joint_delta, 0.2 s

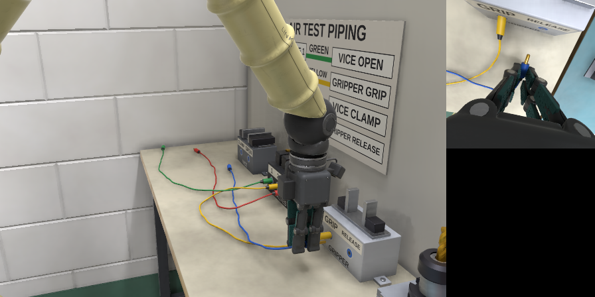R joints 153 36 -14 110 -40 -39 26, 615 -550 75, 0 0 -100, -41 -91 0, 12. Torso joints 619. Base. Camera 95 -991 479, 57 76 -32, 79 -61 -1

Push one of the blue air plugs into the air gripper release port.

R511523486497478494466488 T501 B500500500
